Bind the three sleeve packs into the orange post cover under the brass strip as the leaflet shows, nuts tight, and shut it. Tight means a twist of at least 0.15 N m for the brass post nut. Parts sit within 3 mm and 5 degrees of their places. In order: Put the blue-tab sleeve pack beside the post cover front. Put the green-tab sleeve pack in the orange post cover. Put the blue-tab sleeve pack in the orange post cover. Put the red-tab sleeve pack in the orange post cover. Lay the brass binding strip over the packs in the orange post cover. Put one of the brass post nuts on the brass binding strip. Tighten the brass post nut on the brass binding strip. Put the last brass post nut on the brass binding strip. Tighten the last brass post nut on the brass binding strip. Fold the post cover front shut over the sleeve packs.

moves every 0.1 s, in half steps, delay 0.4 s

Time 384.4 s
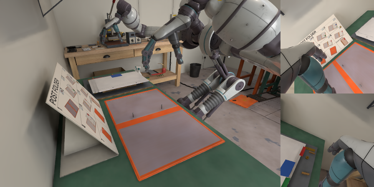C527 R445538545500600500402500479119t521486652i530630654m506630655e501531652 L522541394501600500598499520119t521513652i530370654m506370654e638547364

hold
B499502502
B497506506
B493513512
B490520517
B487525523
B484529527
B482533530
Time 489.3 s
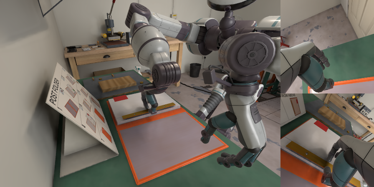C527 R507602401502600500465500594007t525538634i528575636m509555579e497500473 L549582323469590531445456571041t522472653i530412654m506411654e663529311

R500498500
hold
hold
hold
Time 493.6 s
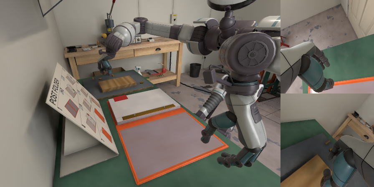C527 R431587499502600500427501568018t524531633i525585635m509555592e503518585 L549582323469590531445456571041t522472653i530412654m506411654e663529311

R493534505501500502500
hold
hold
hold
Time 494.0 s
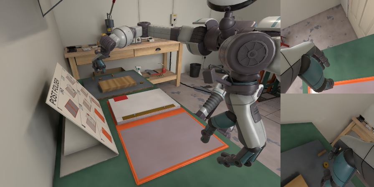C527 R419593516501600500422501562018t524531633i525585635m509555592e508524592 L549582323469590531445456571041t522472653i530412654m506411654e663529311

R493510515t500501500i500499500
R485522529t500502500i500498500
R485530535t500501500i500499500
R489530528t500503499i500498499
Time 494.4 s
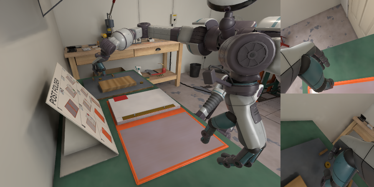C527 R419596516500600500422500563018t524531633i525585635m509555592e507525592 L549582323469590531445456571041t522472653i530412654m506411654e663529311

R494530517t500501500i500500501
R498528505i500500501
R500520500t500499500
Rt500499500
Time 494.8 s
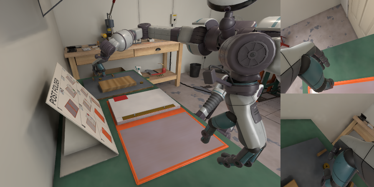C527 R416601521500600500422500563016t524532633i526584635m509555592e509527594 L549582323469590531445456571041t522472653i530412654m506411654e663529311

hold
hold
hold
hold
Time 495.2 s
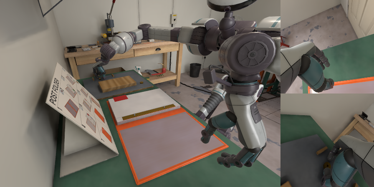C527 R416606522500600500422500563016t524533633i526583636m509555592e509528594 L549582323469590531445456571041t522472653i530412654m506411654e663529311

R500504500
R500508500
R500510500
R500500500
Ri500501500
hold
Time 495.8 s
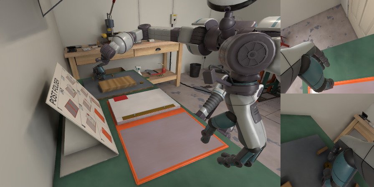C527 R416606522500600500422500563016t524533633i526583636m509555592e509528594 L549582323469590531445456571041t522472653i530412654m506411654e663529311

hold
hold
hold
R500502500t500501500i500499500
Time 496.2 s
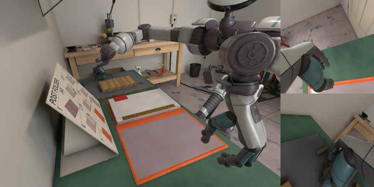C527 R416606522500600500422500563016t524533633i526584635m509555592e509528594 L549582323469590531445456571041t522472653i530412654m506411654e663529311

R500504500t500505500i500495500
hold
Ri500495500
Ri500496500
Rt500496500i500499500
Rt501500499i501498499m500500499
Rt501505498i501494498m500499496
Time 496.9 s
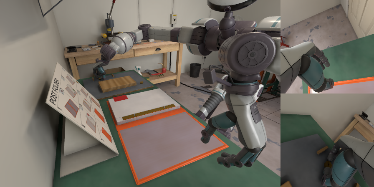C527 R416606523500600500422500563010t524537633i526580635m509555592e509528594 L549582323469590531445456571041t522472653i530412654m506411654e663529311

R500498500t501510496i501491496
R500490500i501492497m500500496
R500478500t501509497i502491496m500500496
R500468500m500500496
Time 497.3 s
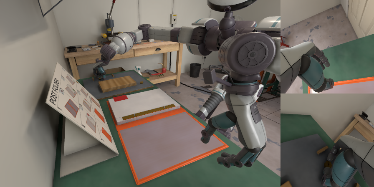C527 R416606523500600500422500563009t524537633i527577634m509554591e509528594 L549582323469590531445456571041t522472653i530412654m506411654e663529311

R500458500i502490496m500500496
R500456500t500509497m500500496
R500472500
Rm500500496
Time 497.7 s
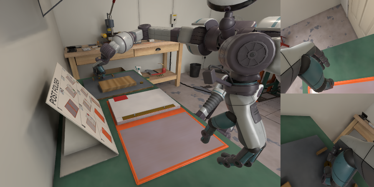C527 R416602523500600500422500563007t525538632i527577635m509554586e509528595 L549582323469590531445456571041t522472653i530412654m506411654e663529311

R500500500
hold
Ri501490495m500502499
hold
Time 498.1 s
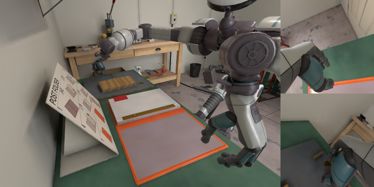C527 R416596523500600500422500563007t525538633i527576635m509554581e510527595 L549582323469590531445456571041t522472653i530412654m506411654e663529311

R505492490500494500500
R515480471500484500500
R532474441500470500500
R548480412500458500500e498490494
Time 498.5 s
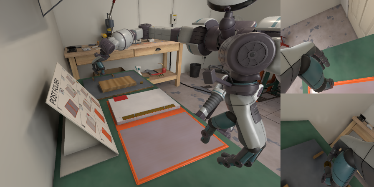C527 R416596523500600500422500563008t525538633i526576635m509556579e510527595 L549582323469590531445456571041t522472653i530412654m506411654e663529311

R558486391500452500500e491488488
R561490383500448500500e487490481
R563490381500448500500e487486481
R563490383497448499500e482488475
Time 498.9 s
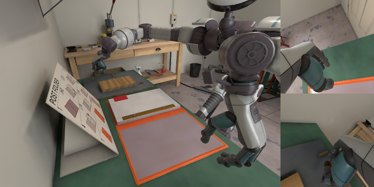C527 R422592511500600500411500546008t525538633i526576635m509556579e510526595 L549582323469590531445456571041t522472653i530412654m506411654e663529311

R563488383497446499500e480488469
R563490383497446499500e479482465
R563494383497448499500t501510496i502490495
R563494381497448499500
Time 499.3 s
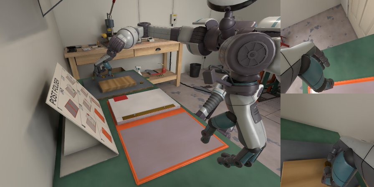C527 R435590487499600501401499510007t524538633i527575635m509556579e506523591 L549583323469590531445456571041t522472653i530412654m506411654e663530311

R563498381497446499500
R563506383499446498500e468486443
R561510383497446499500e469482433
R561510382497448499500e467488429
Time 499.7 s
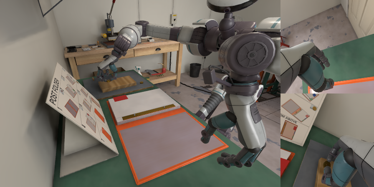C527 R448589462499600501404500472007t524538633i527575635m509556579e501520582 L549582323469590531445456571041t522472653i530412654m506411654e663530311

R563516381497448499500e467494423
R563512381497446499500e469488417
R563516383497446499500
R561514382497448499500
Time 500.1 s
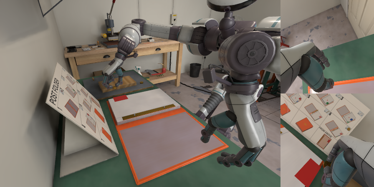C527 R461590438500600501421500438007t524538633i527575635m509556579e494517568 L549583323469590531445457571041t522472653i530412654m506411654e663530311

R558514387497450499500e476502407
R555512394497454499500e481498409
R542516418497464499500
R526526450497478499500
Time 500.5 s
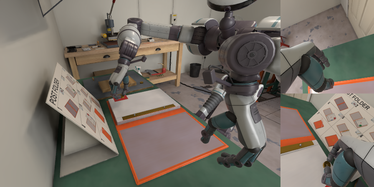C527 R474593413500600501451501413007t524538633i527575635m509556579e488515549 L549582323469590531445456571041t522472653i530412654m506411654e663529311

R511530479497490499500
hold
R499504498
hold
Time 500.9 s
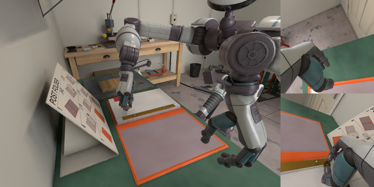C527 R483597396500600501475501403007t524538633i527575635m509556579e484516533 L549583322469590531445456571041t522472653i530412654m506411654e663529311

hold
hold
R512502498
R526504495
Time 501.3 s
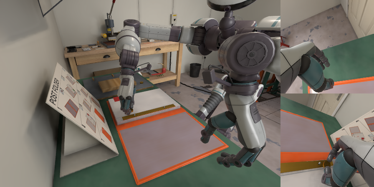C527 R484599395500600500476500403007t524538633i527575635m509556579e484518533 L549582323469590531445456571041t522472653i530412654m506411654e663529311

R525508493
R517510494
hold
R502502499
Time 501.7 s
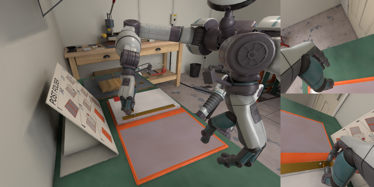C527 R486599395500600500476500403007t524538633i527575635m509556579e484518532 L549582323469590531445456571041t522472653i530412654m506411654e663529311

hold
hold
hold
R499502498
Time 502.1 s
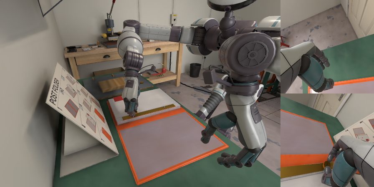C527 R488601394500600500476500403007t524538633i527575635m509556579e484518531 L549582323469590531445456571041t522472653i530412654m506411654e663529311

R497504499
R497504499
R499504498
R499504498
R499504498
R499502498
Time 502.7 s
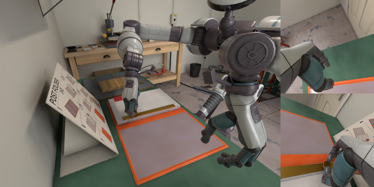C527 R488601393500600500476500403007t524538633i527575635m509556579e484519531 L549582323469590531445456571041t522472653i530412654m506411654e663529311

R499502498
R500500500
hold
hold
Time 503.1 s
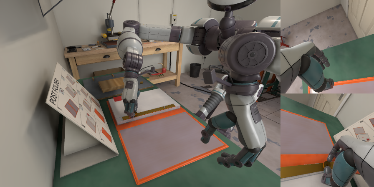C527 R488602393500600500476500403008t524538633i527575635m509556579e484519530 L549582323469590531445456571041t522472653i530412654m506411654e663529311

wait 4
R500502500
R500504500
R500504500
R500506500
R500508500
R500500500
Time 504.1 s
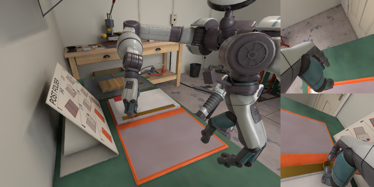C527 R488602393500600500476500403007t524538633i527575635m509556579e484519530 L549582323469590531445456571041t522472653i530412654m506411654e663529311

hold
hold
hold
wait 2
R500500500500514500500
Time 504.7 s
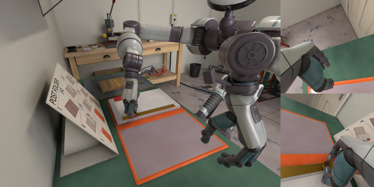C527 R488602393500600500476500403007t524538633i527575635m509556579e484519530 L549582323469590531445456571041t522472653i530412654m506411654e663529311

R501500502500534500500
R503500503500558500500e495538493
R503500503500576500500e492568484
R501502504500588500500
R503502503500598500500
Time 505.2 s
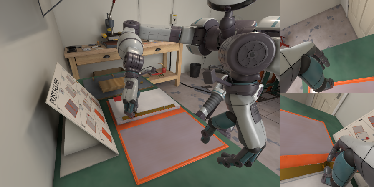C527 R488602393500600500465500406007t524538633i527575635m509556579e484520530 L549582323469590531445456571041t522472653i530412654m506411654e663529311

R505502502501604502500
R507502502503608501500e504500390
R508502499502608499500e511490379
R509504497504610499500e518466376
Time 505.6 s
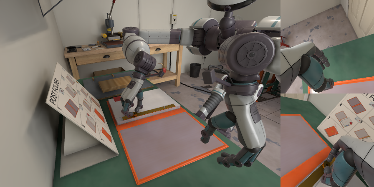C527 R488602394501600499418501443007t524538633i527575635m509556579e482529522 L549582323469590531445456571041t522472653i530412654m506411654e663529311

R509504497504612500500e531432365
R509504495506612500500e542404371
R508504493506612498500e552400376 Le500496500
R507504491504612499500e554420393
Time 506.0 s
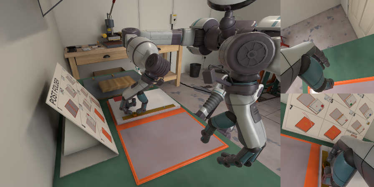C527 R489602395501600498402502518007t524538633i527575635m509556579e484527500 L549582323469590531445456571041t522472653i530412654m506411654e663529311

R505504492504612499500e538476418
R503504490504614499500e517524447
R501504491501614497500e503542469
R499504492501612497500e497542486
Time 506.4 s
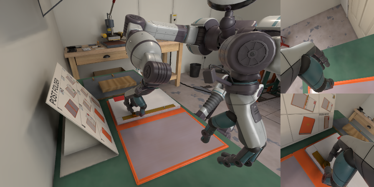C527 R491602395500600499445501584007t524539633i527576634m509556579e493509477 L549582323469590531445456571041t522472653i530412654m506411654e663528311

R499506492501612497500e491538505
R497506492501612497500
R495504493499612498500
R493504494499614496500
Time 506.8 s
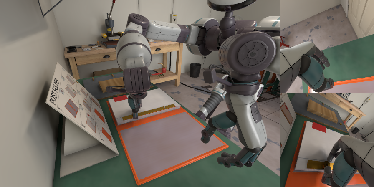C527 R491602393499600500523501597007t524539633i527576635m509556579e495514470 L549582323469590531445456571041t522472653i530412654m506411654e663528311

R492504495497614497500
R490504497497614497500
R491504499497612497500
R489504500497612497500
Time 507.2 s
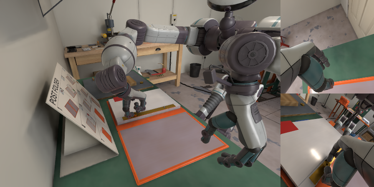C527 R491602392499600501587501550007t524539633i527576635m509556579e491520478 L549582323469590531445456571041t522472653i530412654m506411654e663529311

R490502502497600497500
R494502500497560497500
hold
hold
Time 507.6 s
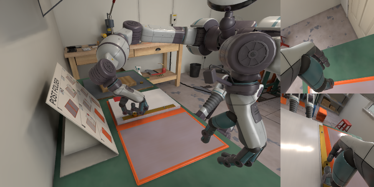C527 R489602391499600501596501472007t524539633i527576634m509556579e485519498 L549582323469590531445456571041t522472653i530412654m506411654e663529311

hold
R500500500500500500500
hold
hold
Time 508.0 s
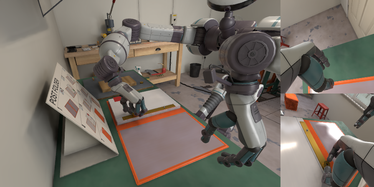C527 R489602391500600501585500448007t524539633i527576635m509556579e484517506 L549582323469590531445456571041t522472653i530412654m506411654e663529311

hold
R497502499t501508497i502491496
R497504499497496499500t500503499i500497499
R498502501497490499500t500499500i499500500
R500502500500478500500i500501500
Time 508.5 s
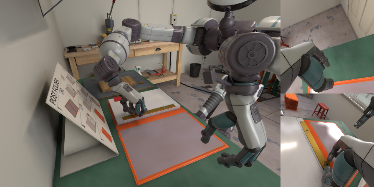C527 R489602391500600501585501448007t524539633i527576635m509556579e484517506 L549582323469590531445456571041t522472653i530412654m506411654e663529311

R502500499501444502500t500498500i500501500
R504496499501408502500t500498500i500502500
R508494497503390501500t500496500i500503500
R508492499503388501500t500496500i500504499e527504390
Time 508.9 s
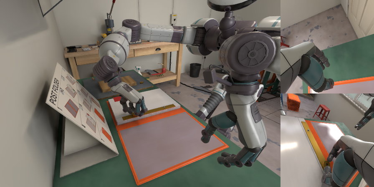C527 R489602391500600500589500455008t524538633i526576635m509556579e484519505 L549582323469590531445456571041t522472653i530412654m506411654e663529311

R509494501503388501500i499504500m500499506e532490401
R508496504503388503500m500498509e531486412
R507498502503386503500m500498509e532476424
R505498502503386503500m500500507e534446443
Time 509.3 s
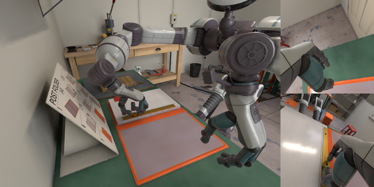C527 R490601391500600498597500525013t524535633i527580635m509556579e488522486 L549583322469590531445456571041t522472653i530412654m506411654e663529311

R504500505501386504500m500500505
R502496506502388506500e517452483
R502498506501388504500m500500502
R500496504501388504500e506450515
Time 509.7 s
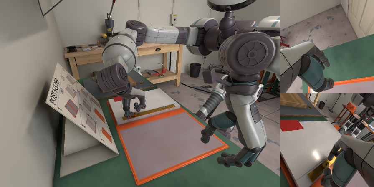C527 R491601392502600499548500588014t524533633i526582635m509554589e494517472 L549583323469590531445456571041t522472653i530412654m506411654e663529311

R498498505500386504500
R498498505499386503500
R498498505499388503500
R495496504499388503500
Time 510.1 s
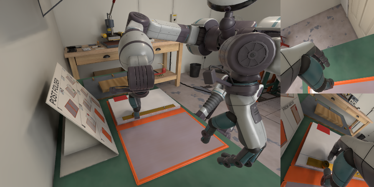C527 R491600393501600500470500595015t524533633i526582635m509554592e495507472 L549582323469590531445456571041t522472653i530412654m506411654e663529311

R496498501496386501500
R496496501496386501500
R496500501496388501500
R496502500496388501500e481502616
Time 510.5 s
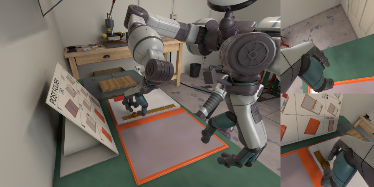C527 R490600394500600501410500543015t524533633i526582635m509554593e493500484 L549582323469590531445456571041t522472653i530412654m506411654e663529311

R495504498497392499500
R497504497497396499500
R497504499495410498500e494510577
R497502499495424498500
